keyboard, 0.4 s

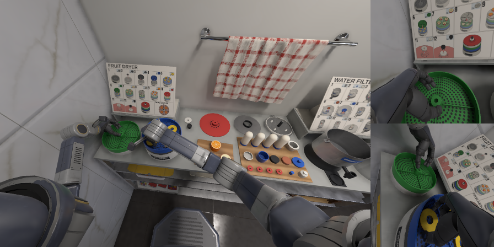R -180 579 366, 5 100 5, -63 -1 78, 34, tips 15 13 125, 15 79 125, 6 45 64, -10 42 57, -22 41 52. L -390 596 444, 39 91 16, 37 0 -93, 44, tips 15 -17 124, 23 -76 125, 6 -76 125, -10 -40 67, -21 -39 60. Base. Head 5 50. Camera 1500, 0 77 64, 100 0 0

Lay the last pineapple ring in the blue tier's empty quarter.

R> f1 x15 thumb 0 -2 1 index 1 2 1 L> f8 s1
